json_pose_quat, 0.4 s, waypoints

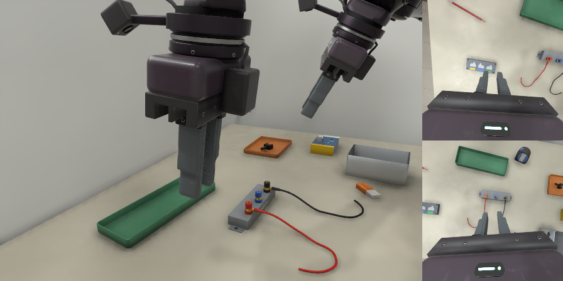R 360 -31 245, 45 -3 -89, 16 -98 11, 20. L 408 267 228, 13 0 -99, 6 -100 0, 19. Base. Camera 261 497 358, 47 -83 -31, -88 -48 -3
{"right": {"position": [0.360, -0.031, 0.245], "rotation": [0.034, 0.969, 0.088, 0.227], "gripper": 0.020}, "left": {"position": [0.408, 0.267, 0.228], "rotation": [0.000, -0.998, -0.029, -0.063], "gripper": 0.019}, "base": [0.000, 0.000, 0.000]}

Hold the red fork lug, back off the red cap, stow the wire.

{"right": {"position": [0.384, -0.044, 0.219], "rotation": [-0.036, 0.923, 0.260, 0.281]}, "left": {"position": [0.413, 0.173, 0.231], "rotation": [-0.002, -0.978, -0.052, -0.200]}}
